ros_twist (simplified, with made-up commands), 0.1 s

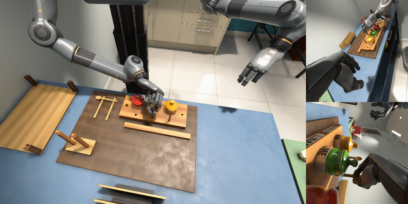R 493 172 120, 89 -5 -45, 19 94 28, 0, tips 15 39 123, 24 49 125, 6 44 67, -13 41 60. L 355 550 189, 0 1 -100, -72 70 1, 32, tips 17 -23 123, 26 -71 124, 6 -71 124, -13 -40 66. Base. Camera 785 184 631, -55 -2 -83, -4 100 0

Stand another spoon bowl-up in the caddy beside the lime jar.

right_twist: {linear: {x: -0.004, y: -0.006, z: 0.001}, angular: {x: 0.00, y: -0.11, z: 0.00}}
right_gripper: {position: 0.000}
right_thumb: {thumb_x: 0.000, thumb_y: 0.000, thumb_z: 0.000}
right_index: {index_x: 0.000, index_y: 0.000, index_z: 0.000}
right_middle: {middle_x: 0.000, middle_y: 0.000, middle_z: 0.000}
right_ring: {ring_x: 0.000, ring_y: 0.000, ring_z: 0.000}
left_twist: {linear: {x: 0.000, y: 0.000, z: 0.000}, angular: {x: 0.00, y: 0.00, z: 0.00}}
left_gripper: {position: 0.032}
left_thumb: {thumb_x: 0.000, thumb_y: 0.000, thumb_z: 0.000}
left_index: {index_x: 0.000, index_y: 0.000, index_z: 0.000}
left_middle: {middle_x: 0.000, middle_y: 0.000, middle_z: 0.000}
left_ring: {ring_x: 0.000, ring_y: 0.000, ring_z: 0.000}
cmd_vel: {linear: {x: 0.000, y: 0.000}, angular: {z: 0.00}}
